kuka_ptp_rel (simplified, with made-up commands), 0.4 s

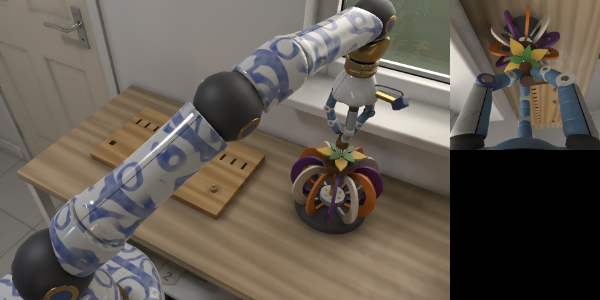R joints 34 53 26 42 -20 89 -155, 615 -248 245, 0 1 -100, -75 66 1, 16, tips 0 -14 146, 16 9 146, -14 8 146. Torso joints 572. Base. Camera -85 -388 816, 62 39 -68, 52 -86 -2

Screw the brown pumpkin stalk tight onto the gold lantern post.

PTP_REL {A1 -0.04, A2 0.32, A3 -0.04, A4 -0.55, A5 -0.05, A6 0.21, A7 -0.18}
GRIP(1.5)
